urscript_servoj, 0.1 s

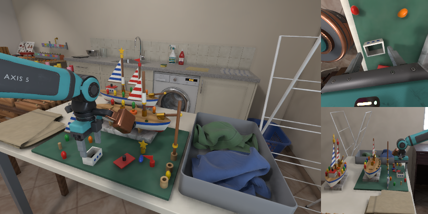R joints -6 -2 114 0 68 87, 609 55 71, 0 0 -100, 99 16 0, 73. Base. Camera 276 -338 443, 86 33 -40, 38 -92 5
servoj([-0.1010, -0.0391, 1.9853, -0.0020, 1.1940, 1.5116])
rq_move(87)
set_base([0.000, 0.000, 0.0000])

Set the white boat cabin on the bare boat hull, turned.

servoj([-0.1014, -0.0372, 1.9900, -0.0025, 1.1878, 1.5122])
rq_move(88)
